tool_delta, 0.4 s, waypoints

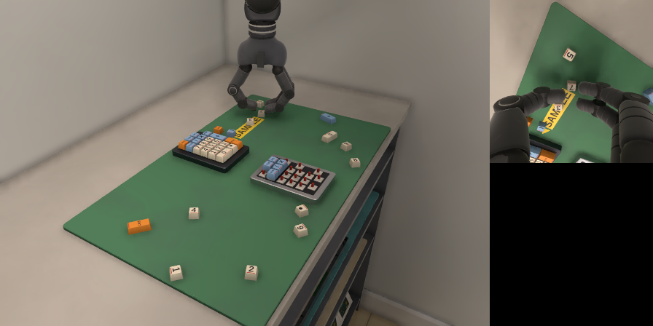R 35 431 890, 0 100 -1, 100 0 -9, 18, tips 0 -21 159, 15 20 160, -15 19 160. Base. Camera 458, -1 55 83, 100 1 0

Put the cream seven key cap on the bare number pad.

R500500510500500501499t500501501i500498499m500499501 B500500500
